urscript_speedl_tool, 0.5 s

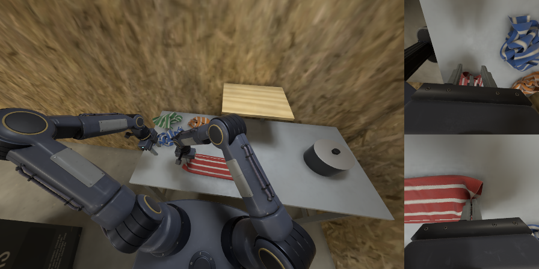R -89 762 387, 4 100 -1, -98 4 18, 2. L -251 647 397, 22 98 -3, 13 0 99, 44. Base. Head 8 52. Camera 790, 0 79 61, 100 0 0

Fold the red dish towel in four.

speedl(in_tool([0.000, -0.023, -0.045, -0.07, -0.01, 0.02]), a=5) # right
rq_move(245) # right
speedl(in_tool([0.000, 0.000, 0.000, 0.00, 0.00, 0.00]), a=5) # left
rq_move(153) # left
set_base([0.000, 0.000, 0.000])
set_head([0.00, 0.00])
